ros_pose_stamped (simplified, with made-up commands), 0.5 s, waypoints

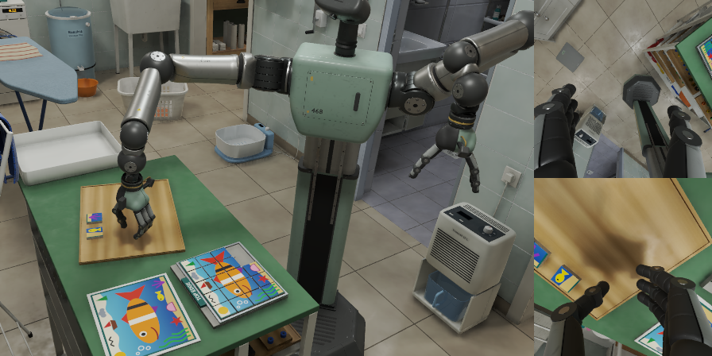R 493 -533 74, -2 -7 -100, 17 98 -8, 39, tips 0 -29 145, 23 27 147, 0 27 147, -23 28 147. L 454 304 381, 0 0 -100, 0 -100 0, 126, tips 0 76 145, 23 -74 147, 0 -74 147, -23 -74 147. Base. Camera 1637 46 1003, -85 -14 -51, -20 98 7
right_pose: {position: {x: 0.4929, y: -0.5329, z: 0.0735}, orientation: {x: -0.087, y: -0.995, z: 0.037, w: 0.009}}
right_gripper: {position: 0.0391}
right_thumb: {thumb_x: 0.0000, thumb_y: -0.0293, thumb_z: 0.1453}
right_index: {index_x: 0.0230, index_y: 0.0273, index_z: 0.1469}
right_middle: {middle_x: 0.0000, middle_y: 0.0275, middle_z: 0.1470}
right_ring: {ring_x: -0.0230, ring_y: 0.0282, ring_z: 0.1473}
left_pose: {position: {x: 0.4537, y: 0.3040, z: 0.3813}, orientation: {x: -1.000, y: 0.000, z: 0.001, w: 0.000}}
left_gripper: {position: 0.1261}
left_thumb: {thumb_x: 0.0000, thumb_y: 0.0757, thumb_z: 0.1449}
left_index: {index_x: 0.0230, index_y: -0.0741, index_z: 0.1465}
left_middle: {middle_x: 0.0000, middle_y: -0.0741, middle_z: 0.1465}
left_ring: {ring_x: -0.0230, ring_y: -0.0741, ring_z: 0.1465}
base: {forward: 0.0000, left: 0.0000, turn_left: 0.000}

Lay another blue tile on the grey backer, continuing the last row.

right_pose: {position: {x: 0.4876, y: -0.6484, z: 0.0544}, orientation: {x: -0.455, y: -0.888, z: 0.051, w: 0.031}}
right_gripper: {position: 0.0393}
right_thumb: {thumb_x: 0.0000, thumb_y: -0.0290, thumb_z: 0.1453}
right_index: {index_x: 0.0230, index_y: 0.0274, index_z: 0.1468}
right_middle: {middle_x: 0.0000, middle_y: 0.0276, middle_z: 0.1469}
right_ring: {ring_x: -0.0230, ring_y: 0.0280, ring_z: 0.1473}
left_pose: {position: {x: 0.4536, y: 0.3035, z: 0.3816}, orientation: {x: -1.000, y: 0.000, z: 0.000, w: 0.000}}
